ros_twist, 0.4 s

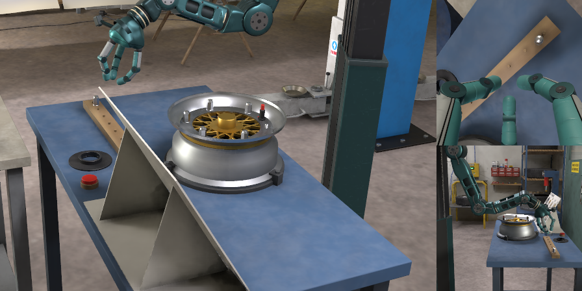R 558 213 128, 30 14 -94, -70 -63 -32, 24, tips 0 -21 152, 18 10 152, -17 10 152. Base. Camera 264 2001 813, 1 -90 -44, -100 -3 4

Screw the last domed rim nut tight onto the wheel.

twist: {linear: {x: 0.115, y: -0.119, z: -0.085}, angular: {x: -0.24, y: 0.67, z: -0.23}}
gripper: {position: 0.024}
thumb: {thumb_x: 0.000, thumb_y: 0.000, thumb_z: 0.000}
index: {index_x: 0.000, index_y: 0.000, index_z: 0.000}
middle: {middle_x: 0.000, middle_y: 0.000, middle_z: 0.000}
cmd_vel: {linear: {x: 0.000, y: 0.000}, angular: {z: 0.000}}
